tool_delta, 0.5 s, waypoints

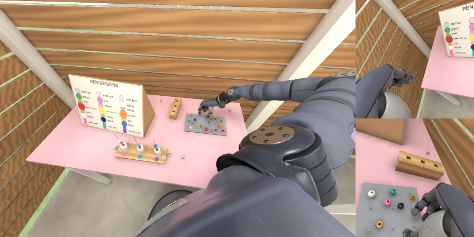R 160 568 472, -12 98 -17, -81 0 58, 13, tips 15 26 125, 15 67 125, 6 43 74, -10 40 66, -21 39 60. L -514 184 53, 0 100 0, 56 0 -83, 96, tips 15 12 123, 21 -106 124, 4 -106 125, -13 -107 122, -28 -104 102. Base. Head -34 52. Camera 626, 0 79 62, 100 0 0

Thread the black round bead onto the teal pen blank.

R523540505500500500501t500499500i500500500m500500499r500500500l500500500 L500500500 B500500500
